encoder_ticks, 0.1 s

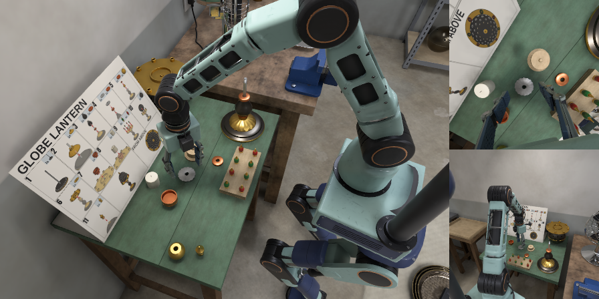R joints -23 30 -2 103 2 47 50, 486 179 54, 0 1 -100, -50 -87 -1, 75. Torso joints 255. Camera 136 575 799, 29 -54 -79, -88 -48 0
1789,2386,2026,3218,2067,2587,2617,75,255

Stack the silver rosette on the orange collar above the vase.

1789,2404,2027,3223,2068,2564,2616,69,255
